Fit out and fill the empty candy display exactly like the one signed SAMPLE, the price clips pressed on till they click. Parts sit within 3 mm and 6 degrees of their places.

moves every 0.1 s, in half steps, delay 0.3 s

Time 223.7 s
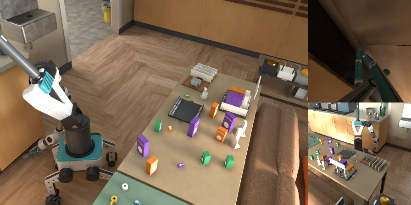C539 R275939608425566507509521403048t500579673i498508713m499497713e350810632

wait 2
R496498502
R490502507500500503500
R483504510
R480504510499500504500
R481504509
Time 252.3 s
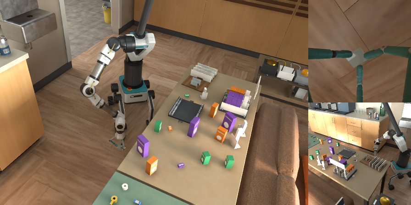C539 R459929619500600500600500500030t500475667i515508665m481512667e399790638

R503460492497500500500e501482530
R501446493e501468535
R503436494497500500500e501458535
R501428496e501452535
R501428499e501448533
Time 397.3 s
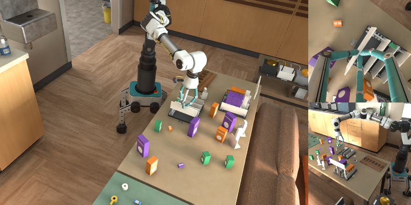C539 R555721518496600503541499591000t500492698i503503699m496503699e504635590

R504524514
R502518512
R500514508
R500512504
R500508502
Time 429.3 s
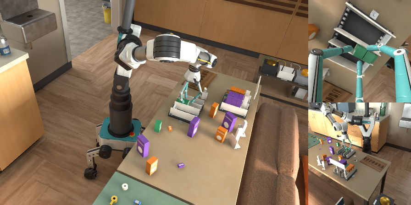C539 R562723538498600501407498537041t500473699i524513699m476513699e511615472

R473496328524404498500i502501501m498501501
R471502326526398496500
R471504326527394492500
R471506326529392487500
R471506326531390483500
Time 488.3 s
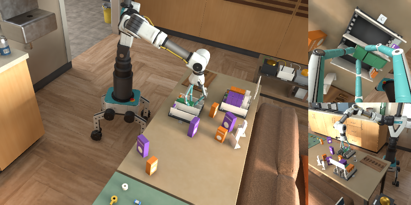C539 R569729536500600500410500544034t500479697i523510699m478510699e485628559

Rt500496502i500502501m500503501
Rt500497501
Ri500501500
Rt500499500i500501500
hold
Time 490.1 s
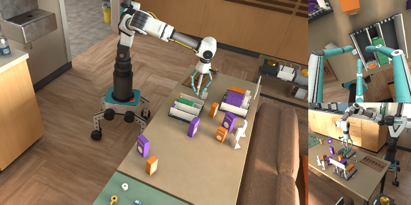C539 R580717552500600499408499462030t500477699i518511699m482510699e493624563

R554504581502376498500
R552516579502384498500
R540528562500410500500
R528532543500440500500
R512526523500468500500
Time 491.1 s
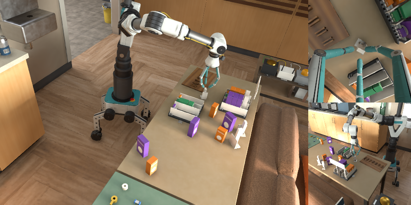C539 R595722574500600500502500400032t500477700i519511699m481511700e509626567

R498524502
R498534502500502500500
R498534502
R498524502
hold
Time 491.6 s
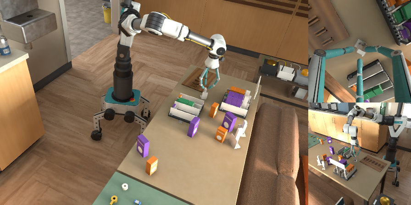C539 R596725574500600500502500400032t500477700i519511699m481511700e509627567

hold
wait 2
Rt500507500i495497500m505497500
Rt500512500i490494500m510494500
Rt500508500i494496500m506496500
Rt500507497i492496497m508495497
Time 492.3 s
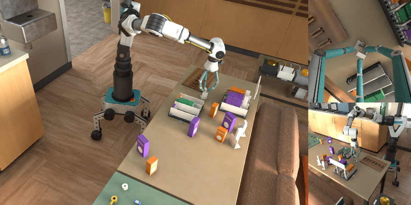C539 R596729574500600500501500400031t500478700i519511699m481511700e510628567

Rt500513495i484491493m516490493
Rt500520492i475486489m525486489
R496488502500502500500i475486489m525486489
R494476503500506500500m525487489
R484452504502524500500
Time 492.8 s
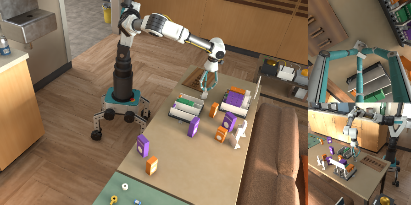C539 R596729574500600500501500400010t500489698i510506698m490506699e510628567

R466426505504552500500e459484488
R446408507508582501500m525488489e436476484
R429400509510602503500e420474482
R419404510511612505500e412474483
R415408513511612507500m526489488
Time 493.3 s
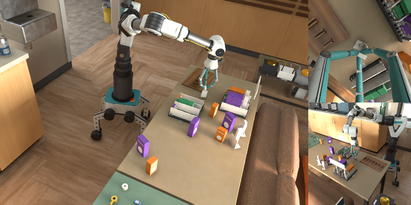C539 R593722574500600502486502401007t500492698i510505698m490504699e504625566

R419418512509598507500
R435434511507576507500t500515494i475488488
R455456509505548506500
R475476507502526504500
hold
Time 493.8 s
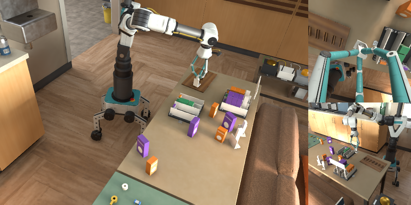C539 R578704576501600508426507433007t500492697i510504698m491505698e487620563

Ri474489488
hold
hold
hold
R498496502 B504495500
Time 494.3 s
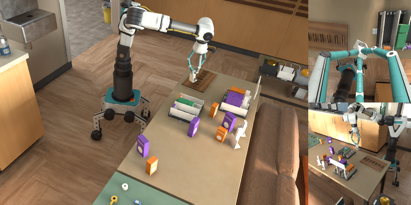C539 R574700577501600510416506446007t500492697i510505698m491506699e484619563

Rt500514495i473489488m526488488 B510484501
B518471501
B525460501
B530451501
B533447501
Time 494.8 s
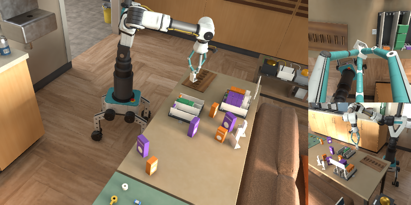C539 R577699574501600509416506446007t500492697i510505698m491506699e488619557

Ri472490488m527489488 B534445501
B534447501
B532451502
B527458501
B521467501
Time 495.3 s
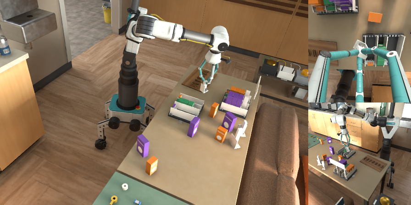C539 R590701545501600510416506446007t500493697i510505698m491506699e502620528

B514478501
B507489500
hold
Rt500513496i471490487m528489487
hold
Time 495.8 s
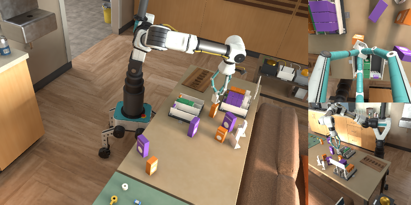C539 R601701526501599510416506446007t500493697i510505698m491506699e511618513

hold
Rt500512495i472491487
hold
hold
hold
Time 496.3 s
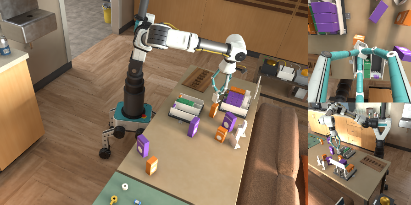C539 R601700528501600509416506446007t500493698i509506698m491506699e511619513

hold
R486498503500510500500
R472502505502524502500
R450506507505550506500
R434510508509574509500
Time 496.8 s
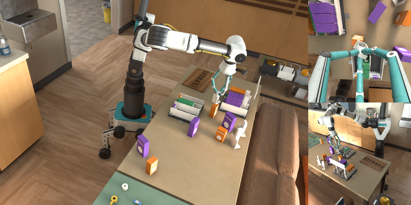C539 R600700527501600510416506446007t500493698i509506698m491506699e510619512

R421514509511596513500t500511496m528490487
R417518510511608515500
R419530510512610517500
R427540509510604519500
R446546507509580515500
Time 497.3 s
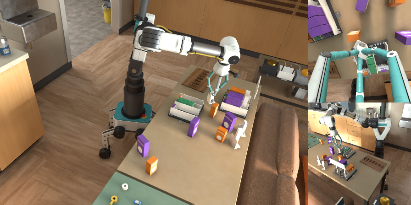C539 R590702528501599514401503484007t500493698i510506698m491506699e499622509

R466544505505552512500
R482530504503526506500
Rt500510497i471492487
hold
hold
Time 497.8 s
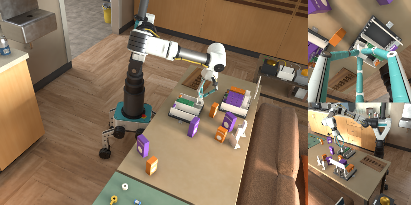C539 R579710529501598519408493539007t500493698i510506698m491506699e490625508

hold
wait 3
R500498500
hold
hold
hold
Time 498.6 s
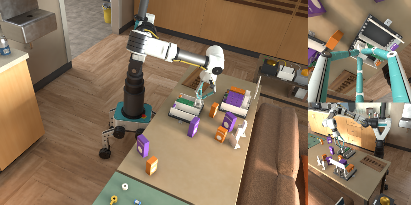C539 R578712529501598520409492541007t500493698i509506698m491506699e490625508

hold
R492504505500500498500
R487510507502502498500t500509497i470492487m529490487
R483514510
R485514507
R488510503
R492506499
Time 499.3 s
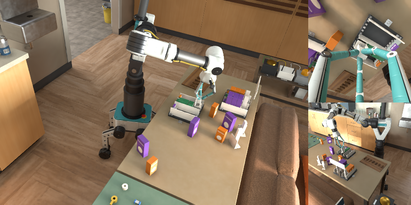C539 R578713529501598520409493542007t500492698i509506698m491506699e488626508

hold
R498500498
R498502502498500500500
R501506506494500503500
R503510516486500505500
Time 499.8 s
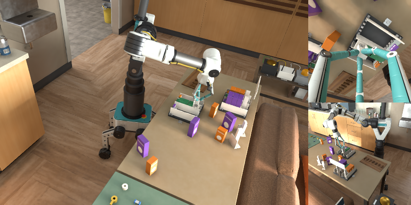C539 R576715529502598520410493542007t500492698i509506698m491506699e487627507

R508516521479500510500
R509524527475500510500
R506532526477500510500t500508497m530491486
R504536520483500508500
R501536512
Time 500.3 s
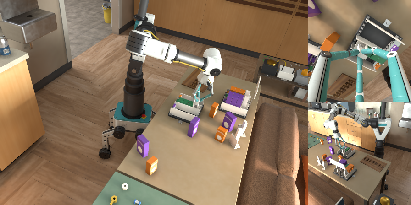C539 R577717530499599515410493542007t500492698i509506698m491506699e490624508

R499532506
R500526504
R498518502
R500510502t500506498i478493490m522493490
Rt500502499i492498497m508498497
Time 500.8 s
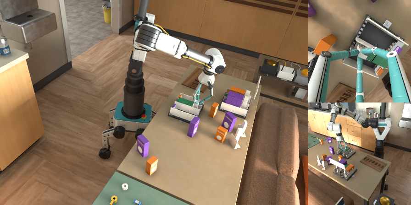C539 R577724532494600504410493543007t500492698i509506698m491506699e500620511

Rt500499500i501500500m499500500
Rt500499500i501501500m499501500
Rt500498500i501501500m499501500
Rt500498500i501501500m499501500
Rt500493500i504503500m496503500
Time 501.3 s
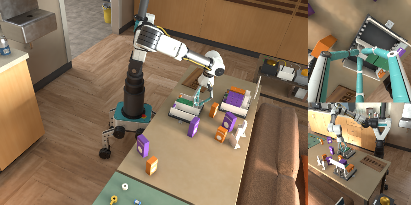C539 R578726532494600504410493543010t500491698i511506699m489507699e501621510

Rt500492501i505503500m495502500
Ri503502500m497501500
Rt500497501i501500501
hold
Rt500499500m499500500
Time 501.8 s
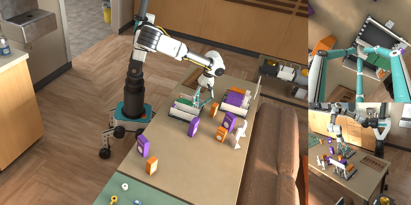C539 R578726532494600504410493543025t500482699i516510699m484510699e501621510

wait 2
R502482502
R512464501
R548448498498508496500
R584444496495518494500t500497500i503502499m498501500
R620456495493526493500t500491500i508505499m493504500
R634474494493530493500t500486500i512507500m488507500
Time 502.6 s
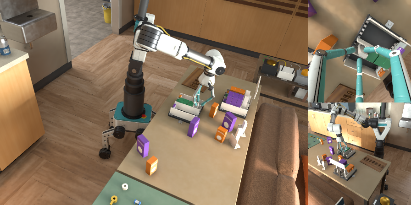C539 R580723532495600504410493544026t500481699i516509700m483510699e501619511

R612498496495524492500t500485500i513508500m487508500
R576516499
R538518500
R516512501500504496500
hold
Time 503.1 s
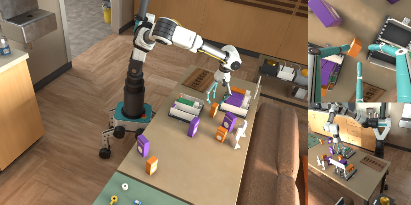C539 R601719530498600501418498558060t500463699i531518699m469518699e519614518

hold
R498498502
hold
R496500502
R496510504498498498500
R496524504
R496532504
